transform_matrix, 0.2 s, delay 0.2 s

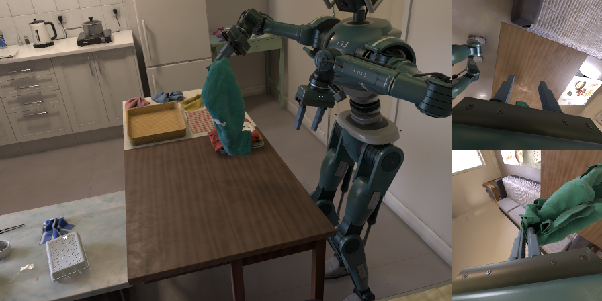R 516 -94 1263, 74 42 -52, -54 -8 -84, 7. L 346 276 1125, 29 -5 -96, 96 7 28, 50. Base. Camera 800 1292 1656, -17 -86 -48, -97 24 -9
right matrix: 0.393 -0.543 0.741 0.516 -0.904 -0.082 0.420 -0.094 -0.167 -0.835 -0.524 1.263; gripper: 0.007
left matrix: -0.056 0.956 0.287 0.346 0.996 0.075 -0.054 0.276 -0.073 0.283 -0.956 1.125; gripper: 0.050
base: 0.000 0.000 0.000

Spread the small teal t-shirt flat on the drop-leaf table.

right matrix: 0.366 -0.543 0.756 0.520 -0.914 -0.059 0.401 -0.094 -0.173 -0.838 -0.518 1.271; gripper: 0.006
left matrix: 0.053 0.939 0.341 0.360 0.998 -0.042 -0.040 0.257 -0.023 0.342 -0.939 1.100; gripper: 0.053
